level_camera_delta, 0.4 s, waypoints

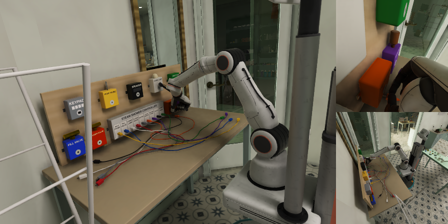R 5 447 1407, -32 91 27, 65 0 76, 0, tips 24 56 154, 27 74 156, 9 62 97, -14 58 86, -31 57 78. Base. Camera 485, -3 30 95, 99 10 0

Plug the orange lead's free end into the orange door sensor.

R498500502500500500501t500502499i500499499m500500500r500500500l501499500 B500500500
